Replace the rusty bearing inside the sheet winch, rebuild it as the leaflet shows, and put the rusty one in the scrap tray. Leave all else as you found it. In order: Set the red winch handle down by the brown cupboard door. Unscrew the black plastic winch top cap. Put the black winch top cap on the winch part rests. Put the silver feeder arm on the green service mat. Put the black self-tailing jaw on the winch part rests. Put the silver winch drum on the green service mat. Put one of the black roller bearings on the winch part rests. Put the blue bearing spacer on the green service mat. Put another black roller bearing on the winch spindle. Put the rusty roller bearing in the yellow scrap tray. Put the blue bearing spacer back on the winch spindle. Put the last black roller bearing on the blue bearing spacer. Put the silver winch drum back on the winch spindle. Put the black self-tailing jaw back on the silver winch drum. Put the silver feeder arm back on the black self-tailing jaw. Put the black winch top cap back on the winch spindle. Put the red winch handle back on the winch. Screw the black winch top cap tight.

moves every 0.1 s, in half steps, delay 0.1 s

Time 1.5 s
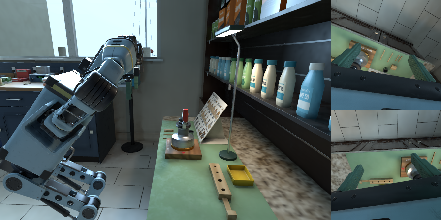C516 R461546461499600500487500599110e449528395 L457549541500600501487499599110e433530605

hold
R498494499 L498494499
R498478499e496480501 L498478499e494480498
R497462501e493464502 L498462499e492464497
R497460501e494458500 L498460499e492458499
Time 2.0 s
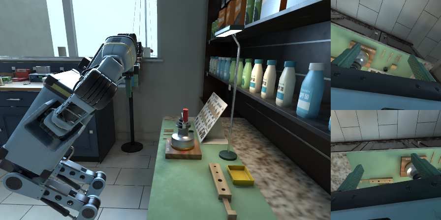C516 R461544461499600500487500599110e449526396 L457547541500600501487499599110e433528605

R502472501e496468499 L502472501e494468500
R504488499e498484499
hold
L502500501
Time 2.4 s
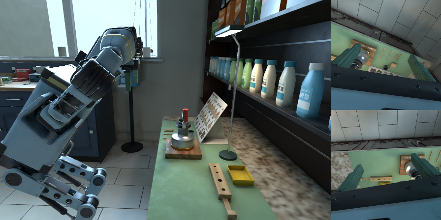C516 R461537461499600500487500599110e447519396 L457541541500600501487499599110e432521605

R500498500
hold
hold
B505503496
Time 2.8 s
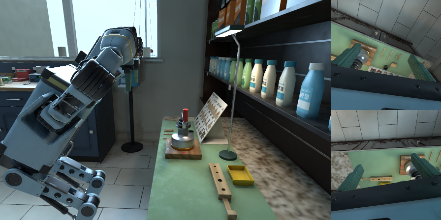C516 R461537461499600500487500599110e448519396 L458540541500600501487499599110e432521605

B517510488
B530518478
B541525470
B547528465
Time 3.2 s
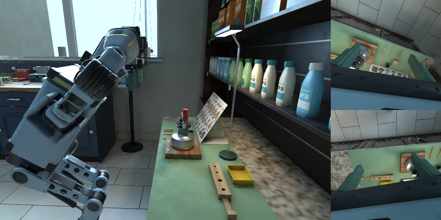C516 R467537462500600500491500600110e450519397 L467540543500600501491499600110e441521607

B548528464
B545526467
B537522472
B525515481
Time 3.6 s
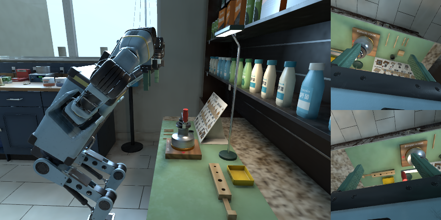C516 R483537466499600500502500600110e458519403 L491541546500600500502500600110e471521612

B511507491
hold
hold
hold
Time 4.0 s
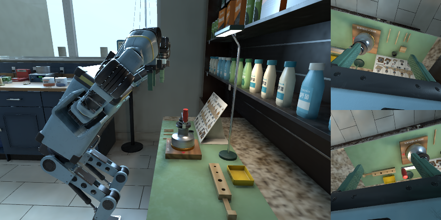C516 R485537466499600500504500600110e461519404 L496540546500600501504499600110e482521613

hold
hold
hold
hold
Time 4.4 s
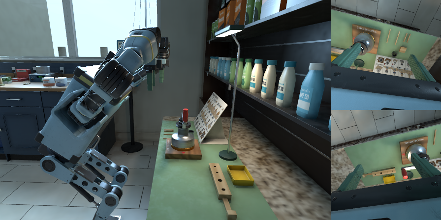C516 R485537466499600500504500600110e460519404 L496540546500600501504499600110e481521613

hold
R508504507500508500460 L505506504500508500464
R516508514500516500460 L513512507500518500500
R524514523500524500460 L518518510500528500500
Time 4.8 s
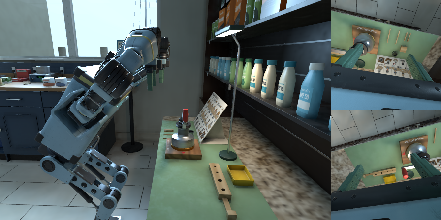C516 R486538467499600500508500600101e461519405 L496541546500600501508499600094e481522613

R528516529501530503460 L521522514500534500500e504518512
R531518532501532503470 L523524514500536500500e502514511
R534518531500532500500 L524522515500536500500e504520514
R533518533500532500500 L523522514500536500500e502516513
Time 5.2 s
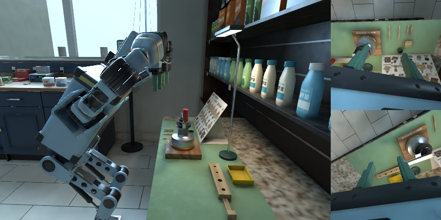C516 R493541473498600501530500595050e464518409 L501546549500600501533500594074e483526615

R531518532502534501500 L523522514500536500500e495504513
R531518532502534501500 L523524514500536500500e497510516
R534518531500532500500 L523524514501538498500e497510514
R534518531500532500500 L523524514499538497500e495506515
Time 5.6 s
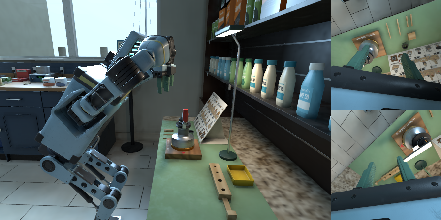C516 R499545479498600501550500586050e468517415 L505550552500600500554500584074e482529618

R531518532502534501500 L523522514500536500500e497510514
R531518532502534501500 L523522514500536500500e504516508
R533520533500532500500 L525524513500536500500e500514511
R532522530500532500500 L523522514500536500500e496506511
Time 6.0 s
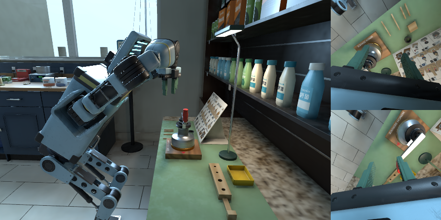C516 R507549487498600502572500569050e471516421 L511556555500600500578500563074e482531621

R530522530503534499500 L523522514500536500500e496506511
R530524530502534501500 L523524514500538500500
R530526530502532501500 L523524514500538500500
R530530530500532500500 L524524515501536498500
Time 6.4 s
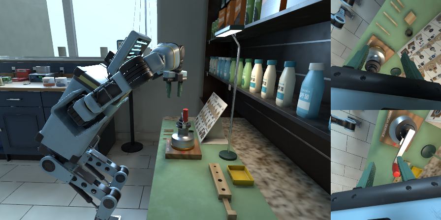C516 R514554493498600503587501549050e475517428 L515561559500600500592500538074e482533623

R527532526500534500500 L523522514501536498500e497506508
R525534526503534499500 L523522514500536500500e493496508
R524532523503532499500e519524517 L523522514500536500500e499502508
R524534523502532501500 L523524512500538500500
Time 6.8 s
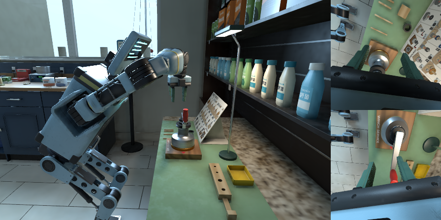C516 R520561499499600504597500525050e478519434 L521566562500600500599500512074e482535624

R524540523502534501500 L523524514500538500500
R522540521500532500500 L523522514498536499500
R519540519500528500500 L523524514498532499500
R517538517503518499500 L526526516501520498500
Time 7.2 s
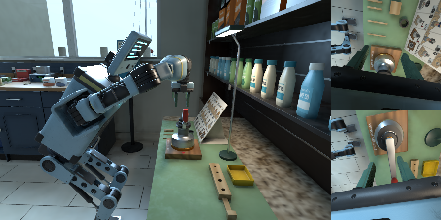C516 R524569504499600505600500501050e482523438 L525571565500600500599500484074e483539625

R514536514 L526528516501508498500
R507522509500502500500 L518518510
hold
hold
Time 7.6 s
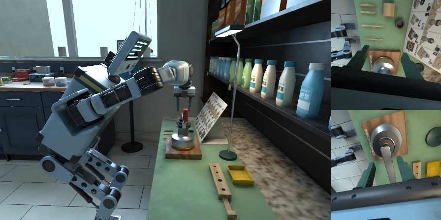C516 R527575506500600505600500495050e484526440 L530576568500600500598500478074e483543626

R501498498
hold
hold
R503512491
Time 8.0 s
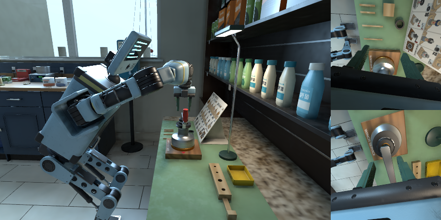C516 R527575506500600505600500495050e484526440 L530576568500600500598500478074e483543626

R508524484
R507538487500498500500
R502544494
R500538500
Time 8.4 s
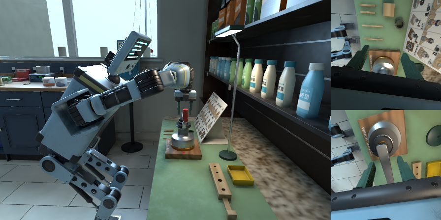C516 R528580504500600505600500496050e485528438 L530576567500600500598500478074e483543626

R500526500500500500460
R500514500500500500460
R500508500500500500460
R500502500
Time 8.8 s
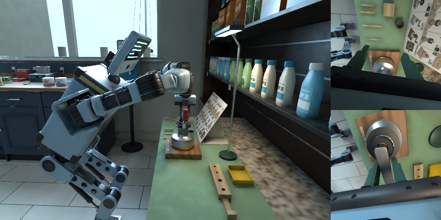C516 R528586504500600505600500496022e486531437 L530576568500600500598500478074e483543626

hold
hold
R500478500 L499500485
R499452496 L499500466
R491436478503500499500e479466480 L498498446e517488464
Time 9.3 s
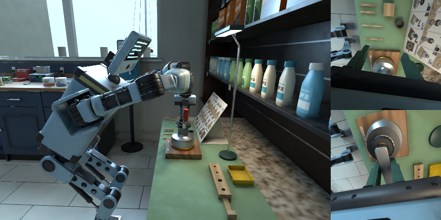C516 R528585504500600505600500496022e486531438 L530576566500600500598500478074e484543625

R482444454 L498498434e524486451
R472470429503500499500 L499498425e523486447
R465498412 L497500423
R463524406502500501500e469534402 L498500421
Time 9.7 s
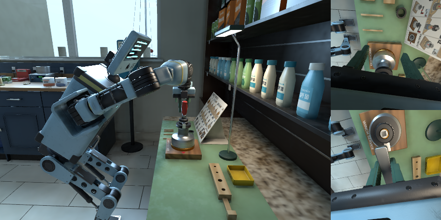C516 R524574495501600507600499496022e480525428 L529575553500600500598500478074e488540616

R465540412e469548407 L496500420499500502500
R470556417502500501500e464546415 L498502421
R472564424 L498504421
R471570426 L497506423
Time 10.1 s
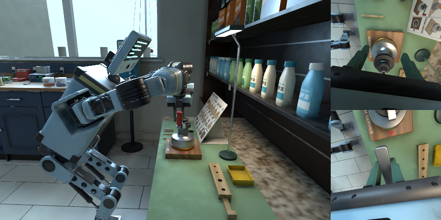C516 R517583476501600509600500496022e473534408 L529575536499600500598501478074e493538602

R472570429500500500500 L497508423
R472570429502502501500 L498508427
R472570429502500501500 L498508434e502494439
R472572429502500501500e446540449 L498506451
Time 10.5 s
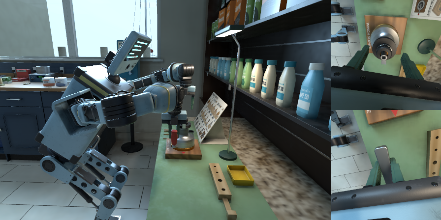C516 R511598460501599510600500496022e464544394 L529577519499600500598501478074e495539587

R472570429e441534452 L499504466500500500500
R472570429503500499500e439534457 L500504483
R472572429
R474574436
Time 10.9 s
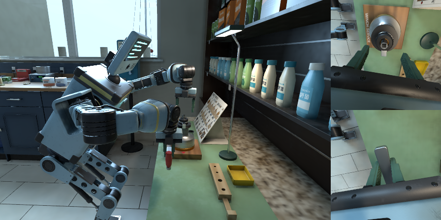C516 R504614444501599513600500496022e451552383 L528578511499600500598501478074e495538579

R477574445500500500500
R487564464
R495550483
R499528496
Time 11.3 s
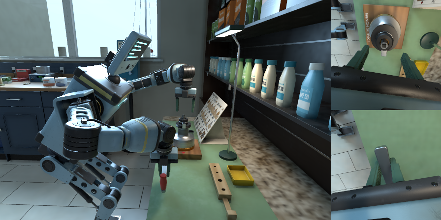C516 R499630433501599514600500497022e441559378 L528578511499600500598501478074e495538580

hold
R500498500
hold
R500502500 L500502500
R500514500502502501500 L495514507
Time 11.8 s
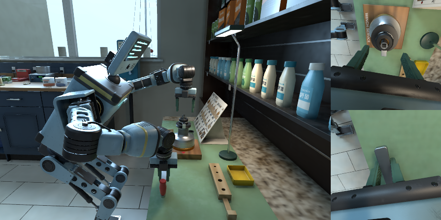C516 R499633432501599514600500497022e442560378 L528578511499600500598501478074e495538580

R497528501504502501500 L493530513
R497530501 L496546511501500498500
R499520502 L499552504
R500510500500500500500 L499546502
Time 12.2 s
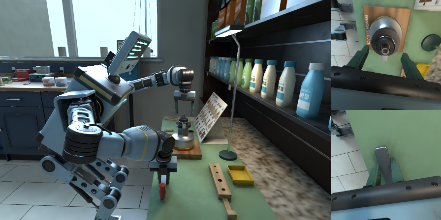C516 R499638433500599515600500496022e442562378 L527584513500600500598500478074e496541583

L500532500500500500460
L498516499500502500460
L499506497500502500460
L500502500500500500460
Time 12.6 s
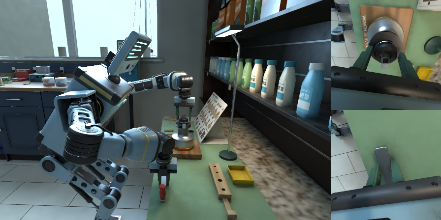C516 R499639432500599515600500495022e442562378 L527592513500600500597500478053e497545584

L500502500500500500490
L500502500500500500490
L500502500500500500490
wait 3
R500500500503500499522 L500502500500488500500
L500502500500470500500
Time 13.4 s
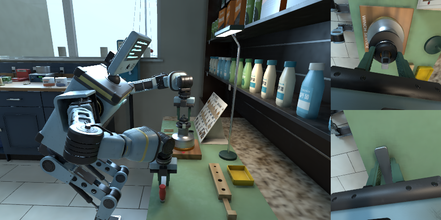C516 R499639432500599515600500496023e442562378 L527592513500600500598500478048e497545584

R500498500502500501500 L500502500500440500500e498490499
R500494500 L501502498500412500500
R500476500 L501502498499398502500
R502452501500500500534 L501502498499398502500e497492501
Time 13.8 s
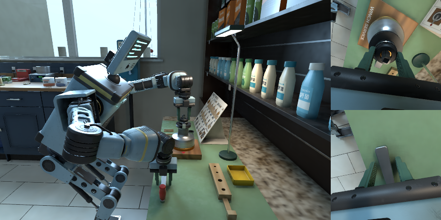C516 R499639432500599516600500496044e442562378 L527591513500600500598499519048e497544584

R509424505503500499500 L503502499500398500500
R519406513504500499500 L503502499500396500500e496488501
R532404524506500502500e522474510 L503502499500396500500e498496499
R544406532506500502500e538464518 L503502499500396500500e496488501
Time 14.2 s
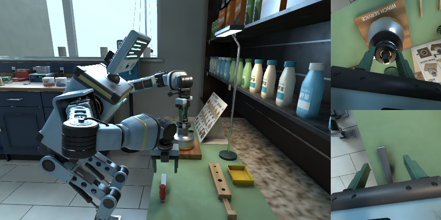C516 R501621435501598518600500495078e441558378 L527591513500600501549499587048e496542584

R553408538506500500500e545462524 L502502501498396499500
R551412537506500500500e547462529 L502502501498396499500
R553410538506500500500 L502502501498398499500
R552410539506500500500 L502500501500398500500e494482498
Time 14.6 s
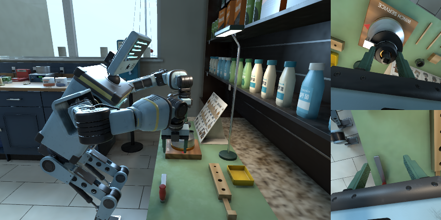C516 R512601442501597523600500495078e450550383 L527591513500600501475499597048e496539583

R552414539506500500500 L502500501500396500500
R549418536506500500500 L502500501500396500500
R539434528 L502500501500396500500
R529452521 L502500501500400500500e494484500
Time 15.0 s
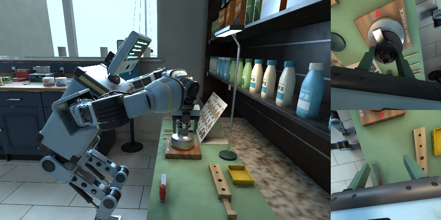C516 R522585449501596527600501495078e460542391 L527591513500600501420500560048e495536583

R516474510 L501500503500412500500
L501500503500430500500
R500502500 L501500503500460500500
hold
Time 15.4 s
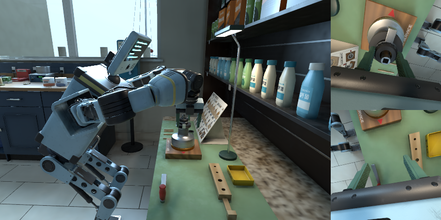C516 R526578452501596527600501495078e464540395 L527591513500600500400500496048e494534583

hold
hold
L501500503500536500515e499498502
L501500503500572500507
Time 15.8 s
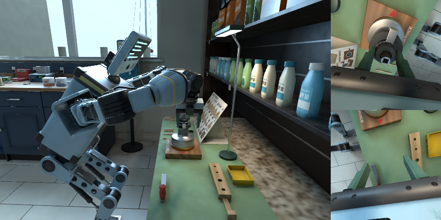C516 R526578452501596527600500495078e464540395 L527591513500600500400500496049e494533583

L500500500500594500500
L500502500500606500500
L500500500500610500500e503512503
L500500500500610500500
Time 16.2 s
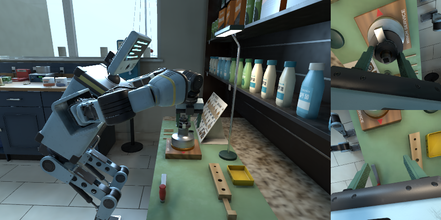C516 R526578452501596527600501495078e464539395 L527592513500600500423500563055e495537583

L500500500501610498500
L500500500500612500500e504512501
L500500500500612500500
L498500499500610500500
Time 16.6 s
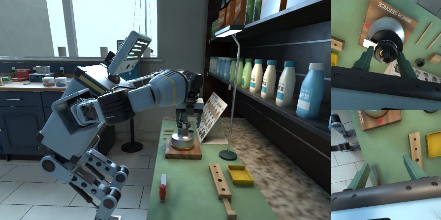C516 R526578452501596527600500495078e463539395 L527591513500600500484500599055e496539584

L500502500500610500500e504516501
L500500500500610500500
L500500500500610500500e502510501
L500500500500610500500
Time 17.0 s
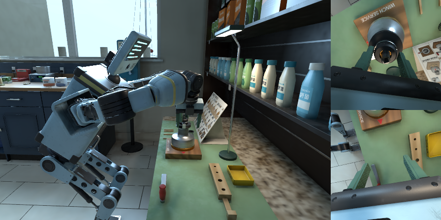C516 R526578452501596527600501495078e463540395 L527592513500600500562500579055e497542584

L500500500500610500500e503510499
L500500500501612498500
L500500500501612498500e502508501
L500500500500610500500
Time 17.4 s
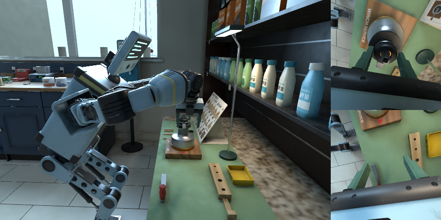C516 R526578452501596527600500495078e463539395 L527591513500600500600500497055e497545584

L500500500500610500500e503504499
L500502500500610500500
L500500500500610500500
L500500500500612500500e500504500
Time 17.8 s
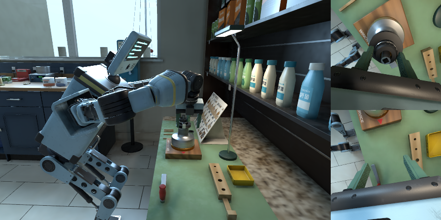C516 R526578452501596527600500495078e464540395 L527591513500600500566500425055e497546584

L500500500500612500500
L500500500500610500500
L500504500500610500500
L502500501498610499500e502504501
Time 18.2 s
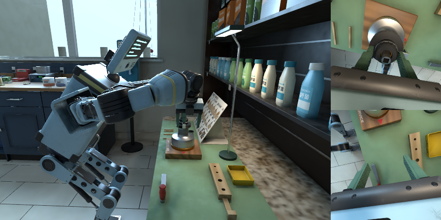C516 R526578452501596527600501495078e463539395 L527592513500600501499501400055e498548583

L500500500498610499500
L500498500501604498500
L501498498501570498500
L500502500500528500460
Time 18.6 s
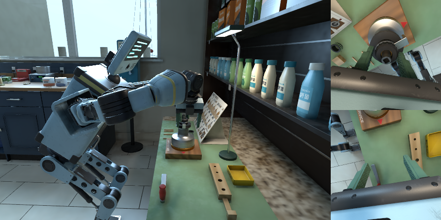C516 R526578452501596527600500495078e463539395 L527591513501600500422501437055e498550583

L500500500499496502460
L501500503500474500460e500494500
L501500503500438500490
L501500503500404500490e499492504
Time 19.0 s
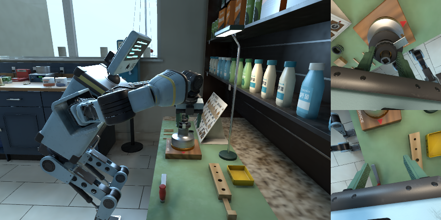C516 R526578452501596527600500495078e463539395 L527592513500600500424500435048e498550583

L501500503500388500490
L501500503500386500500e497490501
L501498503500388500500
L501500503500388500500
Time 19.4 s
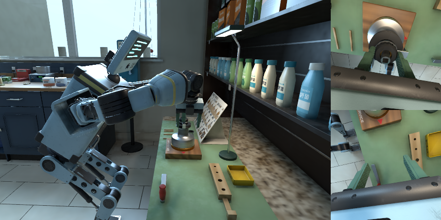C516 R526578452501596527600500495078e463539395 L527592513500600500500500400048e498548584

R500504500500500500500 L500498500500386500500e499492502
L500498500500386500500
L500498500499388502500e499488502
L502498501500388500500
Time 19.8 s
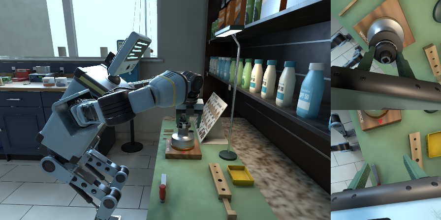C516 R526579452501596527600501495078e464540395 L527591513500600501567500426048e498547583

L502498501500388500500
L502498501500388500500e497490501
L502498501500388500500
L502498501500388500500e496484501
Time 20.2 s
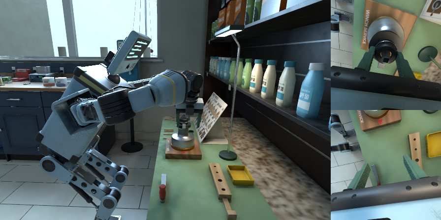C516 R526578452501596527600500495078e463539395 L527591513500600500599500510048e497545584

L502498501500388500500
L502498501500388500500
L502498501500388500500e498490499
L502498501500388500500e496484501
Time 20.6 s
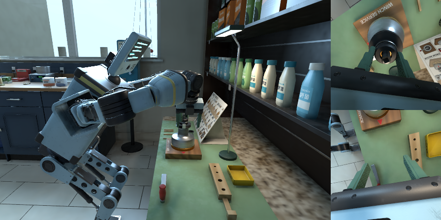C516 R526578452501596527600500495078e464540395 L527591513500600501567499574048e497543584

L502498501500388500500
L502498501500388500500e496486501
L502498501500388500500
L502498501500388500500e494482500
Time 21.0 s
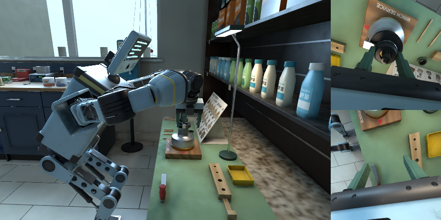C516 R526578452501596527600500495078e463539395 L527591513500600501480499598048e496540584

L502498501498388499500
L502498501498388499500
L502498501500388500500e494484500
R500500500 L502498501500392500500
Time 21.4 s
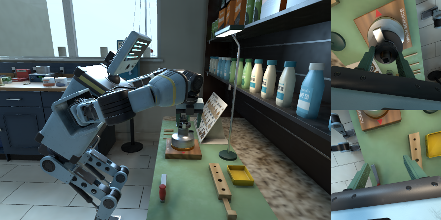C516 R526578452501596527600500495078e463540395 L527591513500600501414500551048e495537583

L502498501500408500500e492480497
L500498500500428500500
L500498500500460500500
L500498500500486500500
